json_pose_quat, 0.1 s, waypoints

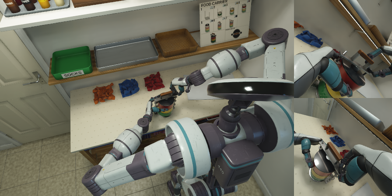R 534 -8 1019, 0 0 -100, 84 54 0, 20, tips 21 33 153, 34 75 154, 9 74 154. L 517 108 937, 20 -95 -26, -98 -21 0, 110, tips 22 5 154, 30 -127 154, 6 -125 155. Base. Camera -160 389 2036, 56 -14 -81, -27 -96 -2
{"right": {"position": [0.534, -0.008, 1.019], "rotation": [0.001, 0.477, 0.879, -0.002], "gripper": 0.020, "thumb": [0.021, 0.033, 0.153], "index": [0.034, 0.075, 0.154], "middle": [0.009, 0.074, 0.154]}, "left": {"position": [0.517, 0.108, 0.937], "rotation": [0.383, 0.615, -0.501, 0.474], "gripper": 0.110, "thumb": [0.022, 0.005, 0.154], "index": [0.030, -0.127, 0.154], "middle": [0.006, -0.125, 0.155]}, "base": [0.000, 0.000, 0.000]}

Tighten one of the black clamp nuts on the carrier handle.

{"right": {"position": [0.534, -0.007, 1.020], "rotation": [-0.002, 0.605, 0.796, -0.005], "gripper": 0.006, "thumb": [0.024, 0.053, 0.148], "index": [0.032, 0.064, 0.152], "middle": [0.009, 0.064, 0.150]}, "left": {"position": [0.516, 0.106, 0.937], "rotation": [0.384, 0.615, -0.501, 0.473], "gripper": 0.096, "thumb": [0.023, -0.011, 0.155], "index": [0.029, -0.119, 0.157], "middle": [0.006, -0.120, 0.155]}}
